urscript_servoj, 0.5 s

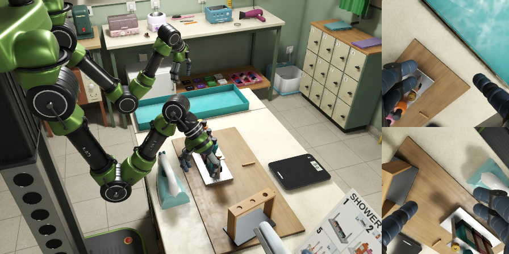R joints 6 10 137 -24 -110 -160, 457 -300 262, 0 0 -100, -75 67 0, 69, tips 0 -44 145, 12 42 146, -12 43 147. L joints 2 26 121 -24 -111 -159, 556 277 303, 0 0 -100, 79 62 0, 69, tips 0 44 146, 12 -43 147, -12 -43 147. Torso joints 702. Base. Camera 236 -1040 1006, 21 78 -59, 96 -28 -3
servoj([0.0988, 0.1742, 2.3841, -0.4184, -1.9272, -2.7861]) # right
rq_move(115) # right
set_thumb([0.000, -0.044, 0.145]) # right
set_index([0.012, 0.042, 0.146]) # right
set_middle([-0.012, 0.043, 0.147]) # right
servoj([0.0316, 0.4478, 2.1126, -0.4184, -1.9303, -2.7806]) # left
rq_move(114) # left
set_thumb([0.000, 0.044, 0.146]) # left
set_index([0.012, -0.043, 0.147]) # left
set_middle([-0.012, -0.043, 0.147]) # left
set_torso([0.702])
set_base([0.000, 0.000, 0.0000])

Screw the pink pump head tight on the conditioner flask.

halt
